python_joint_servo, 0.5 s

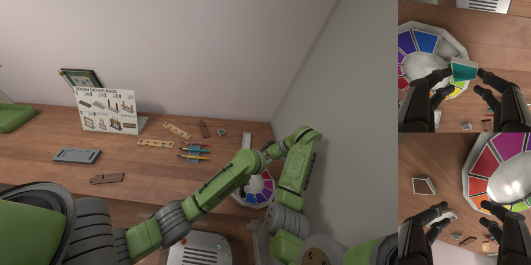R joints 21 -10 64 63 146 141 -30, 526 -278 91, 22 28 -93, -80 61 0, 60, tips 18 -38 146, 18 38 146, -18 37 146, -18 -38 146. L joints -51 -11 65 64 110 150 80, 378 -121 87, 15 2 -99, -8 100 1, 43, tips 18 29 147, 18 -30 147, -18 -27 146, -18 26 146. Torso joints 648. Base. Camera 110 8 713, 66 8 -75, 12 -99 0
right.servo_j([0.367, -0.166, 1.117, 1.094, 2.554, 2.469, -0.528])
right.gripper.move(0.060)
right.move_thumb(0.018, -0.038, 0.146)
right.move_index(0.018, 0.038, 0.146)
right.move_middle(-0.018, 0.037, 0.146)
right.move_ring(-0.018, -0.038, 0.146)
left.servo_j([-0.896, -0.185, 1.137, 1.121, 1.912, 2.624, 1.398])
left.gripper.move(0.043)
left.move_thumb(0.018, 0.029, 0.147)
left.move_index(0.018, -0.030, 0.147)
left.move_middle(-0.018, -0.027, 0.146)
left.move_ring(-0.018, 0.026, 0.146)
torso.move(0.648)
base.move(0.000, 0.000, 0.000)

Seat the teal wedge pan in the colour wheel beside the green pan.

right.servo_j([0.368, -0.155, 1.079, 1.123, 2.553, 2.470, -0.529])
right.move_index(0.018, 0.038, 0.147)
left.servo_j([-0.860, -0.265, 1.224, 1.088, 2.140, 2.468, 0.848])
left.gripper.move(0.028)
left.move_thumb(0.018, 0.027, 0.146)
left.move_index(0.018, -0.027, 0.147)
torso.move(0.652)
